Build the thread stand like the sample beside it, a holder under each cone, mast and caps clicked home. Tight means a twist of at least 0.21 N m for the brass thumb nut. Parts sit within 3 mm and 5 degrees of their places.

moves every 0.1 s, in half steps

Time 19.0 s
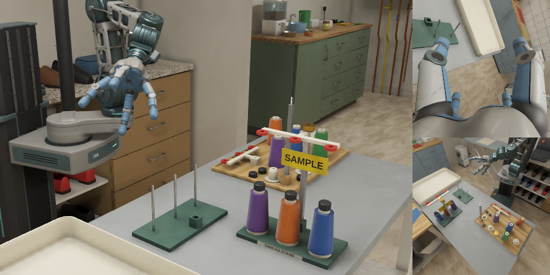C519 R445583551483556419402489513160t500407658i593500658m500593658r407500658e418529656

hold
R500494500
R500482500e500482500
R500466500e500464500
R500452500e500454500
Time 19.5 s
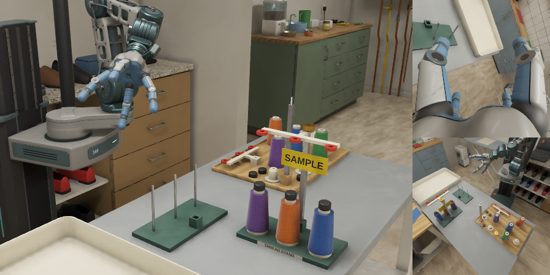C519 R445578551483556419402489513160t500407658i593500658m500593658r407500658e418525656

R500446500e497456501
R500450500e499458502
R500458500e500458500
R500464500e501458498
R500470500e503458499
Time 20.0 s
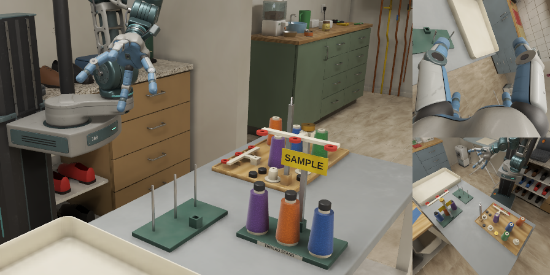C519 R445567552483556419402489513160t500407658i593500658m500593658r407500658e418514657

Re503474499
hold
hold
hold
hold
B501500499
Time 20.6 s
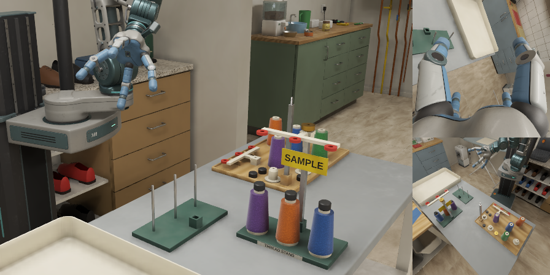C519 R445565552483556419402489513160t500407658i593500658m500593658r407500658e418511656

B508500495
B520500487
B534499478
R504502495 B545499470
B554498466
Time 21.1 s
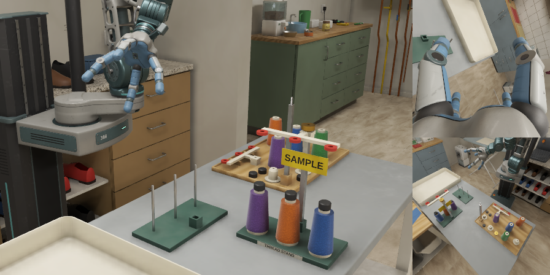C519 R450565544479556420402489518160t500407658i593500658m500593658r407500658e431511648

B559498463
B560498463
B556498466
B549498469
B540499476
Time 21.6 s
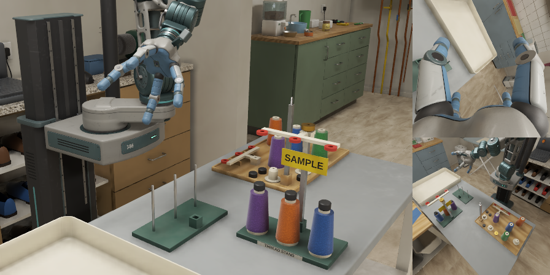C519 R464565518467556424406488532160t500407658i593500658m500593658r407500658e459511626

B528499485
R499498504 B514500493
hold
hold
R500500500
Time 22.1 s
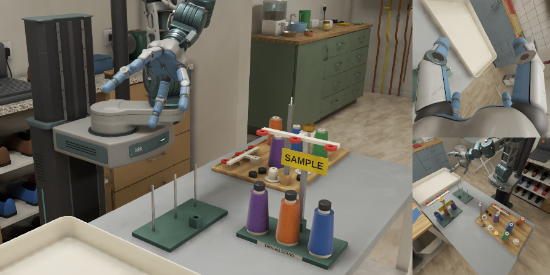C519 R467565513465556425407489535160t500407658i593500658m500593658r407500658e465511621

hold
hold
hold
hold
R514500514507494498500t500502500i498500500m500498500r502500500
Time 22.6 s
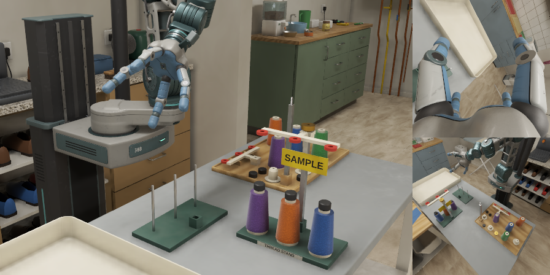C519 R468565512465556425407489535160t500407658i593500658m500593658r407500658e465511621

R530498528513488499500t500512500i488500500m500488500r512500500
R546496543518482496500
R558496551523478496500t500511499i489500499m500489499r511500499
R564496558525474494500t500511499i490500499m500490499r510500499
R565498560526472493500t500512500i489500500m500489500r511500500
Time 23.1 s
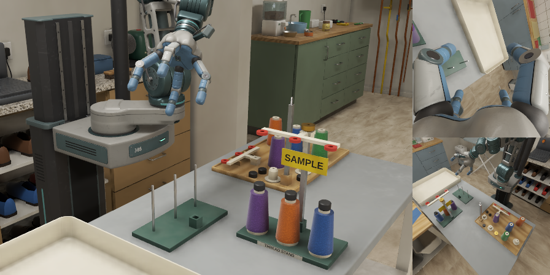C519 R478565522477568430403487519140t500421657i580500658m500580658r420500658e460512627

R565498560524470492500t500513500i488500500m500488500r512500500
R566498558522470491500t500506500i489500500m500489500r511500500
R567498561521470489500t500505500i495500500m500495500r505500500
R567498561521468489500t500501500i499500500m500499500r501500500
R567498561519466488500t500509500i490500500m500490500r510500500
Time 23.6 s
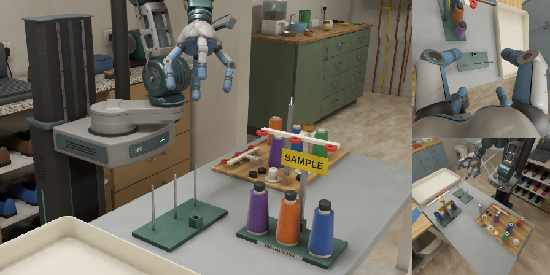C519 R497565539501582442401494490113t500434657i566500657m500566657r434500657e454514632

R568498559517466487500t500501500i499500500m500499500r501500500
R567498561516466487500i499500500m500499500r501500500
R567498561514466486500
R565498560513466483500
R566500558511466483500
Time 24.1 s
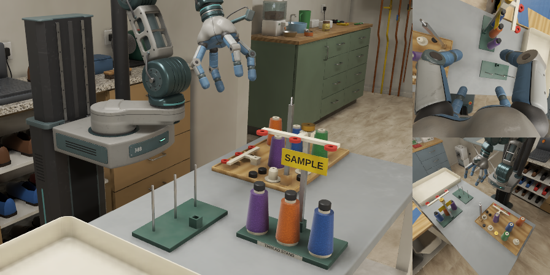C519 R515564556525587458408507460109t500436657i564500658m500564658r436500658e447518632

R567500561509466482500e471520481
R569500562509466480500e473516475
R566500558508466479500
R560500552506470479500
R549500546504476482500
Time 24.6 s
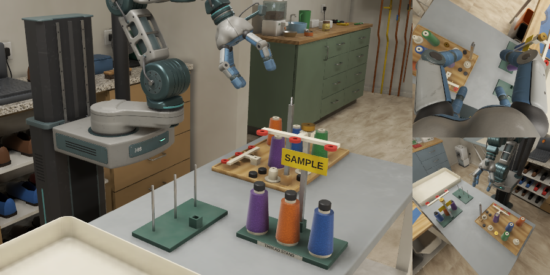C519 R534564573551582476429525435109t500436657i564500658m500564658r436500658e441521627

R537500537503482486500
R525500520502488490500
R512500509
R506500502501498498500
hold
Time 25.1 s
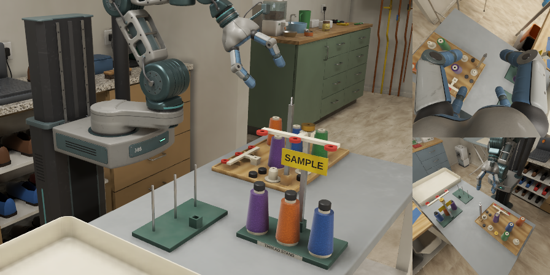C519 R540564578559579482437531429109t500436657i564500658m500564658r436500658e439521624

R500500500
hold
R500500500t500506500i494500500m500494500r506500500
R508496496494498500500t500512500i488500500m500488500r512500500
R516490491485496501500t500512500i488500500m500488500r512500500
R533476485480494501500t500512500i488500500m500488500r512500500
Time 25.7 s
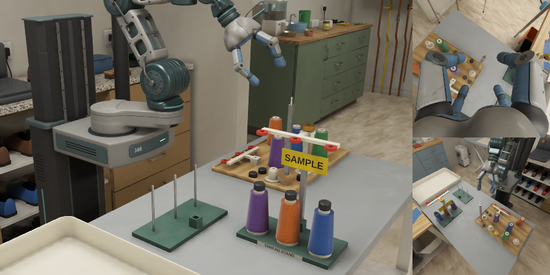C519 R542563577559578479438527426090t500446657i555500658m500555658r445500658e440520625

R547462477481490506500t500512500i488500500m500488500r512500500
R548472475492490516500t500512500i488500500m500488500r512500500
R541490481504494525500t500512500i488500500m500488500r512500500
R530508488509496529500t500512500i487500500m500487500r513500500
R520520492512498530500t500512500i487500500m500487500r513500500
